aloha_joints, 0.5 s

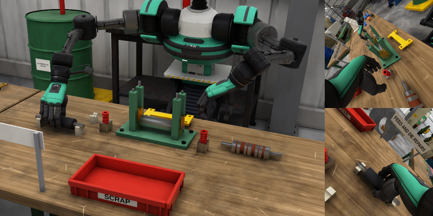R joints 91 59 -92 80 80 -44 13, 638 -330 33, 1 0 -100, 98 21 1, 35, tips 15 22 124, 21 73 126, 4 70 126, -13 68 122, -28 70 110. L joints 92 43 -74 64 115 -86 -69, 582 212 136, -1 0 -100, 0 100 0, 49, tips 15 -15 124, 22 -78 126, 4 -79 126, -12 -78 122, -27 -81 109. Torso joints 235. Base. Camera 1677 408 637, -87 -30 -40, -34 94 3
[1.604, 0.747, -1.293, 1.117, 2.012, -1.495, -1.199, 0.51, 0.015, -0.015, 0.124, 0.022, -0.078, 0.126, 0.004, -0.079, 0.126, -0.012, -0.078, 0.122, -0.027, -0.081, 0.109, 1.580, 1.025, -1.607, 1.388, 1.397, -0.774, 0.223, 0.36, 0.015, 0.022, 0.124, 0.021, 0.073, 0.126, 0.004, 0.070, 0.126, -0.013, 0.068, 0.122, -0.028, 0.070, 0.110, 0.235, 0.000, 0.000, 0.000]

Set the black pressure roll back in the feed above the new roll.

[1.604, 0.748, -1.293, 1.119, 2.012, -1.495, -1.199, 0.51, 0.015, -0.014, 0.124, 0.021, -0.078, 0.126, 0.004, -0.079, 0.126, -0.012, -0.078, 0.122, -0.027, -0.081, 0.109, 1.580, 1.027, -1.608, 1.392, 1.396, -0.775, 0.224, 0.17, 0.019, 0.060, 0.109, 0.020, 0.050, 0.119, 0.004, 0.059, 0.121, -0.012, 0.062, 0.120, -0.028, 0.068, 0.110, 0.235, 0.000, 0.000, 0.000]
